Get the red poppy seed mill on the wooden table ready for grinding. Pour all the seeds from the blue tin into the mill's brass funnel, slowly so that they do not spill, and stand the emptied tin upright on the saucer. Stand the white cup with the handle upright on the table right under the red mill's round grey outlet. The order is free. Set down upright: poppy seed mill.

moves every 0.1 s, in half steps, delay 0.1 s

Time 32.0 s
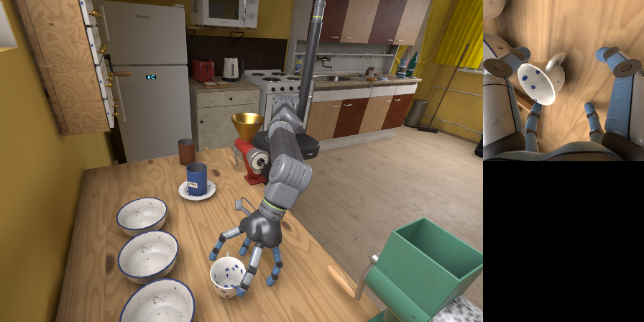C529 R506620340464589470593533485129t500427647i571500646m499573647r427500647e542569449

Rt500510500i487500500m501489500r512500500
Rt500506500i487500500m502488500r512500500
Rt500504500i488500500m501488500r512500500
R500502500500500500500t500504500i488500500m501488500r498500500
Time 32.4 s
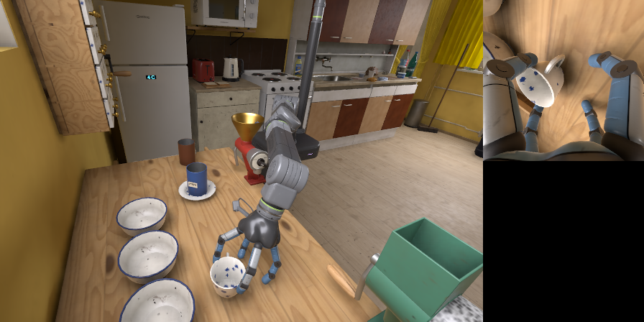C529 R506620340465589470593533487108t500438647i559500646m499562647r438500647e540568449

Rt500507500i488500500m500488500
R500502500t500510500i495500500m500488500
Rt500510500i495500500m500495500r499499500
Rt500510500i497500500m500495500r500499500
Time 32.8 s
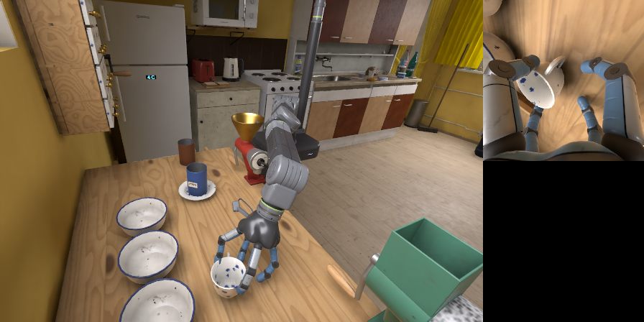C529 R506621340464589470593533487089t500443647i546500646m500548647r436501647e540568449

Rt500512500r500499500
Rt500502499i497500499m500496499r505498500
Rt500501499i495500499m500494499r509498501
Rt500500499i495500499
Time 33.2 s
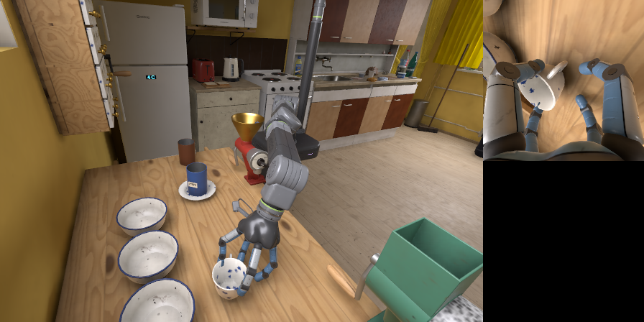C529 R506621340464589470593533487077t500450647i543500646m500543647r433502646e541569449

Rt500505499i494500499m500494499r511498500
Rr510498500
hold
hold
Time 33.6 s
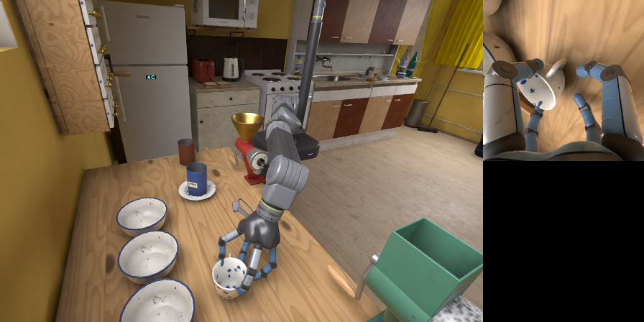C529 R506621340465589470594533487072t500449646i537500645m500536645r437503646e541569449

R516484497500498500500
R534466495500496500500
R562448492500490500500
R582438491500488500500
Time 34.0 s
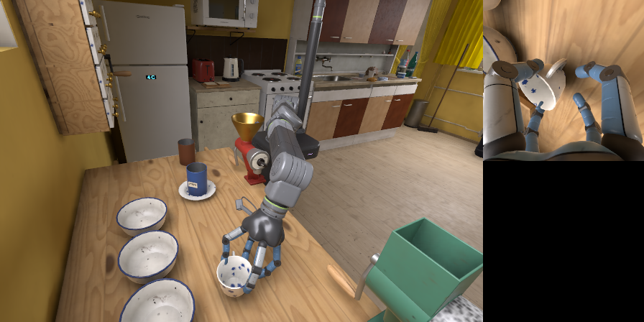C529 R509617339465589469594533488072t500449646i537500645m500536645r438504646e541568449

R596434493500486500500
R598434497500486500500
R572452512500490500500e483434519
R543470529500494500500
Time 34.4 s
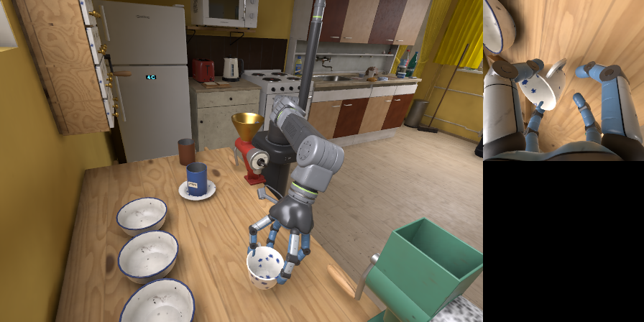C529 R525606338468589467594533496072t500449646i536500645m500536645r438504646e544560450

R517488543500498500500
R514492550
R514494552
R514498572500504500500
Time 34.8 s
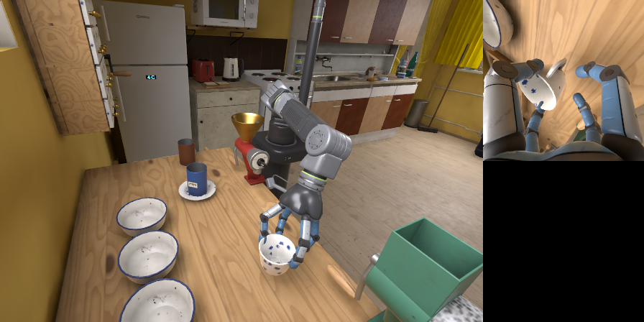C529 R530604345468588466594533498072t500449646i536500645m500536645r438504646e535547456

R515508594500510500500
R518514617500516500500
R522520627502520500500e470420571
R527522631502522498500e486422569
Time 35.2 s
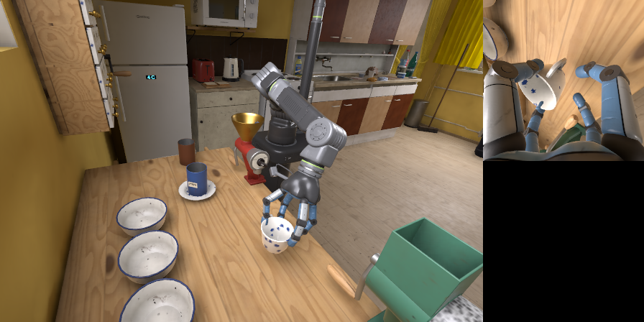C529 R532605361466588467594533492072t500449646i536500645m500536645r438504646e526535466

R531522633502526498500
R533524633502526498500
R535522633502528500500
R533524631502528500500
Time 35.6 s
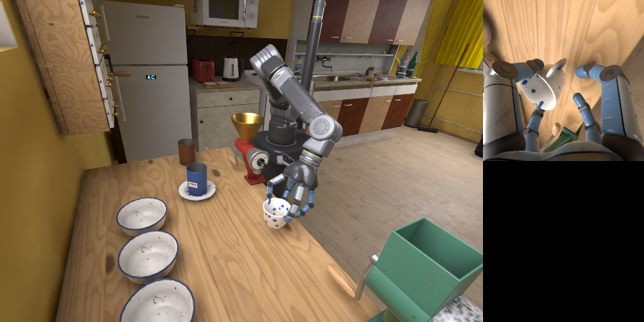C529 R538610388462588473591533476072t500449646i536500645m500536645r438504646e524519480

R529524631502528500500e522448553
R516524622502524500500e522452551
R504522610502520500500
R481522591502516500500
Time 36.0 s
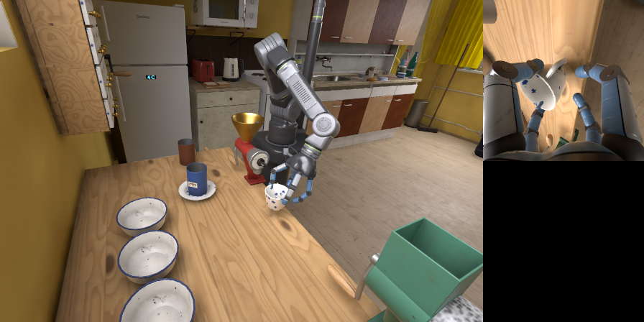C529 R542613407458588479587533464072t500449646i536500645m500536645r438504646e527512487

R462520573
R446518556500506500500
R437516542
R447514530
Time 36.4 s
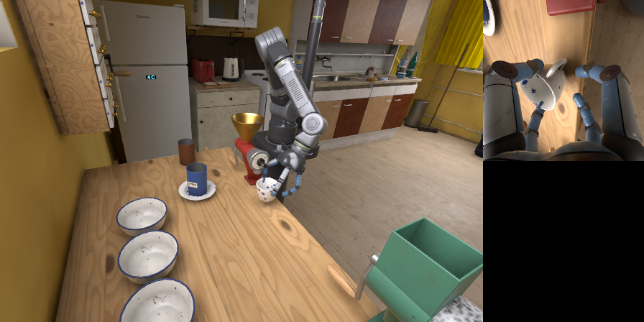C529 R535617420457588482585533459072t500449646i536500645m500536645r438504646e528507496

R459512521
R472512515
R476512511
R486510506
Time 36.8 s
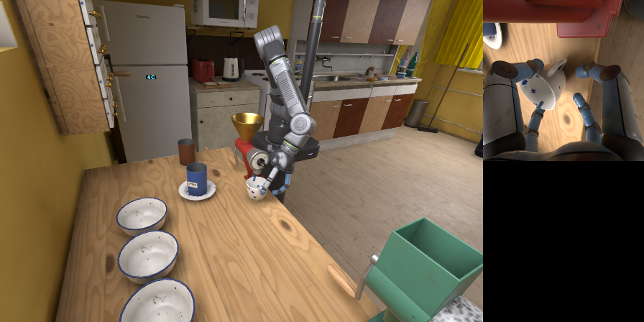C529 R528619424457588482585533459072t500449646i536500645m500536645r438504646e526506500

hold
hold
hold
R498500500t500504500i501500500r508497500
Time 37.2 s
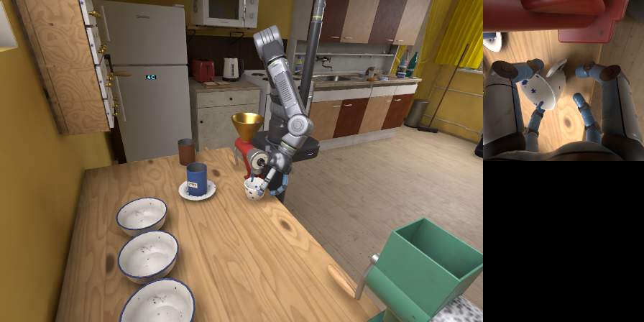C529 R526620425457589482585533459072t500449646i536500645m500536645r438504646e526506500

Rt500500501i508500502m500508502r505497501
Rt500493501i519500502m500519502r502497501
Rt500490500i524500501m500525501r500497500
Rt500491500r500496500
